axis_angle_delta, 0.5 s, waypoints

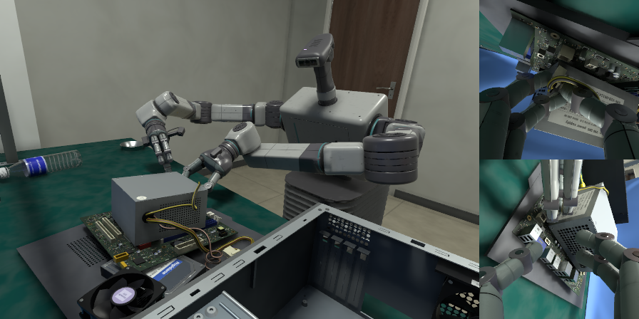R 779 -121 99, 23 87 -44, 36 34 87, 34, tips 0 -26 145, 12 25 146, -12 25 146. L 779 -25 63, 89 5 -46, -20 94 -29, 0, tips 0 10 145, 12 -15 148, -12 1 144. Camera 1114 528 355, -65 -70 -31, -74 67 5

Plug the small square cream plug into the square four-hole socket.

right position: 0.0 0.0 0.0; thumb: 0.0 0.0 0.0; index: 0.0 0.0 0.0; middle: 0.0 0.0 0.0
left position: 0.1 0.0 -1.1; rotation: -0.55 0.84 0.00 3.4; thumb: 0.0 -1.0 -0.4; index: 0.0 1.1 -0.4; middle: 0.0 0.1 -0.1
